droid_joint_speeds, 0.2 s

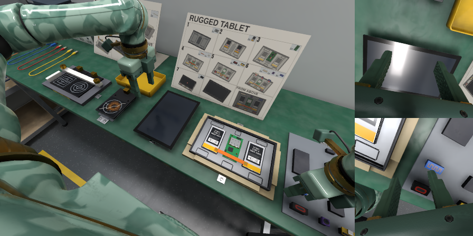R joints 90 54 -86 132 -135 109 4, 390 -197 862, 1 1 -100, 64 -77 0, 42. L joints 111 67 -95 116 130 -111 -5, 455 320 934, 0 0 -100, 100 1 0, 66. Torso joints 238. Base. Camera 175 36 1263, 53 29 -80, 49 -87 0

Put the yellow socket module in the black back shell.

[-0.24, 1.02, 0.23, 0.28, 0.05, -0.11, 0.65, 0.62, 0.00, 0.00, 0.00, 0.00, 0.00, 0.00, 0.00, 0.40, 0.000, 0.000, 0.000, 0.00]
